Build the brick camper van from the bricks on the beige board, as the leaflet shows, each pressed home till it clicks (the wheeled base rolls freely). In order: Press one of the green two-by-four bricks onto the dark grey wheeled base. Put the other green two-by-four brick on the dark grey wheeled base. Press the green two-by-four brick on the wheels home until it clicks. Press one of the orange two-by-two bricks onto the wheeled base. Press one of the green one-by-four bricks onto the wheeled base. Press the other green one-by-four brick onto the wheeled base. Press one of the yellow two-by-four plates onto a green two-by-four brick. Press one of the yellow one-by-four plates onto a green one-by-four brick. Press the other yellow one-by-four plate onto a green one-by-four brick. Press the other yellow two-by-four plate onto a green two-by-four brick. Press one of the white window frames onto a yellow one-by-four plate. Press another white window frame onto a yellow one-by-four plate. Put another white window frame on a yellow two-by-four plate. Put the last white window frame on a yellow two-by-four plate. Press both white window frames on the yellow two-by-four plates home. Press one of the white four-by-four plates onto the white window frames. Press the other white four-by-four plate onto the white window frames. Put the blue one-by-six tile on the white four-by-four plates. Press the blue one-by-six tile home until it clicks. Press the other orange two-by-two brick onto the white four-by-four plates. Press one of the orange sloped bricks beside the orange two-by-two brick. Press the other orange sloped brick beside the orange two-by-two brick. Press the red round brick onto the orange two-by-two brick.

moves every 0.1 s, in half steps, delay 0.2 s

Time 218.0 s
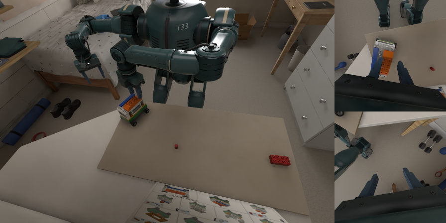C552 R391634416501600500415501447069e378591488 L454624371500600499582500443041e524568344

L556532438500470500500
L555534439500470500500
L553536440499468498500
L553536440499468498500
L553534440500468500500
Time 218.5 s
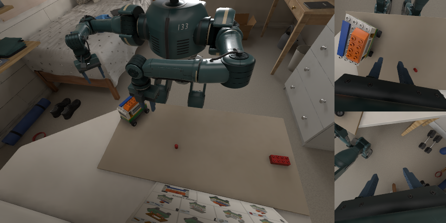C552 R391634416501600500415501447069e378591488 L469630353499600499594500465041e543571339

L553534440500468500500e556512498
L553534440500470500500e556510500
L554534437500472500500
L551534441500476500500
L546534448500480500500
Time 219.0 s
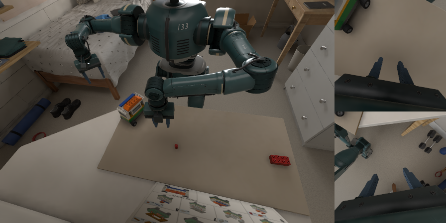C552 R391634415501600500415501447069e378591488 L484640336500600499600500494041e558575337

L538532457499486498500
L528528468500490500500
L516520479500494500500
L510514490
L502510496
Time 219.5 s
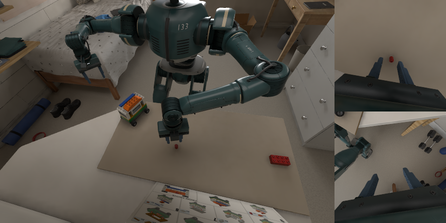C552 R391634415501600500415501447069e378591488 L495649323500600500599500512041e568580338

hold
hold
hold
hold
L500512500
L501524502
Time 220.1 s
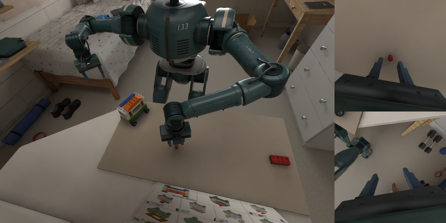C552 R391634415501600500415501447069e378591488 L496651322500600499599500513041e568581338

L501528502
L500526500500500500487
L500522500
L500512500
L500504500
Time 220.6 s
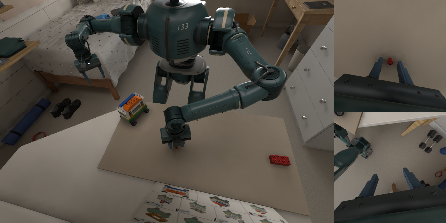C552 R391634415501600500415501447069e378591488 L497657322501600500599499512035e568584338

L500502500
L500502500498500501472
hold
hold
hold
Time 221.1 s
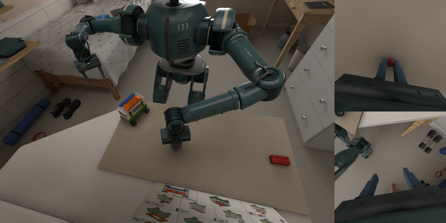C552 R391634415501600500415501447069e378591488 L496658322500600499599500512015e568585338

hold
hold
L498488501
L496474505500498500500
L485462513
L473454525502496499500
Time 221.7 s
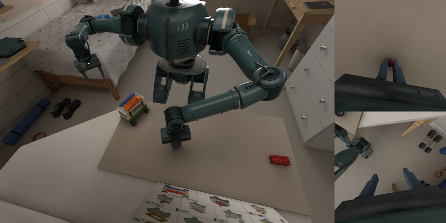C552 R391634415501600500415501447069e378591488 L496657322500600499599500512015e568584338

L459452542502492499500
L448452553500490500500e459470496
L440456560500488500500
L438460561500486500500
L438462561500484500500
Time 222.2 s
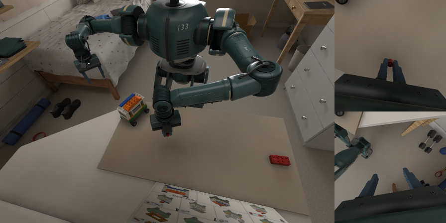C552 R392634416501600500415501447069e378592488 L486644332500600499598500519015e561578337

L436462562500482500500
L438462561500482500500
L438462561500484500500
L438464561500486500500
L438462561500486500500
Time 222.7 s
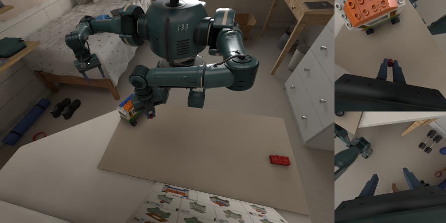C552 R391634415501600500415501447069e378592488 L468633350500600499594500535015e544572338

L442468556500488500500
L450474550501490502500
L460484539501492502500
L470492529
L480500518500498500500
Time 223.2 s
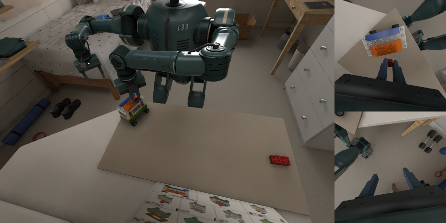C552 R391634416501600500415501447069e378592488 L454625364501600499589500545015e526567344

L491504508
hold
L500502500
hold
hold
hold
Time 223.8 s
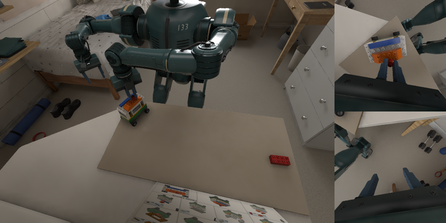C552 R391634415501600500415501447069e378592488 L450625368501600499588500547015e521567346

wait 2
L500504500
L500510500
L500512500
L500508500
L498504501
L498504501
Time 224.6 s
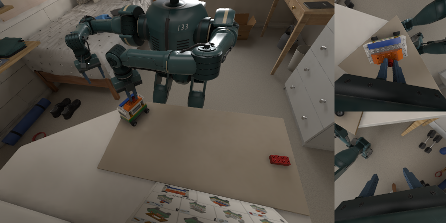C552 R391634415501600500415501447069e378592488 L450627368501600499588500547015e521568346

L500508500
L500512500
L501510502
hold
L500504500
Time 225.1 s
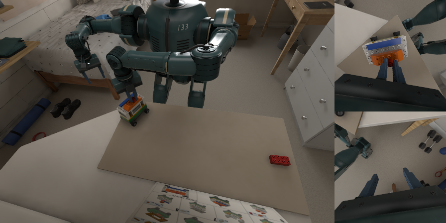C552 R392634415501600500415501447069e378592488 L449628368501600499588500547015e521569346

L499502498
hold
hold
hold
L501502502500500500510
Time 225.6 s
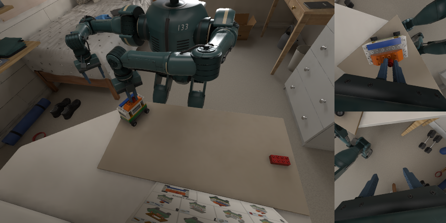C552 R391634416501600500415501447069e378592488 L449628368500600499588500547015e521569346

hold
hold
L499500498
L499498498
L500486500
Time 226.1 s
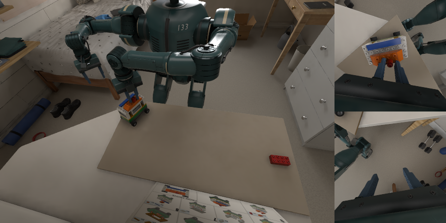C552 R391634416501600500415501447069e378592488 L450628368500600499588500547025e521569346

L500472500
L508456498
L519446493501500502540
L537444488500500500540e539466491
L548448484500500500540e550466490
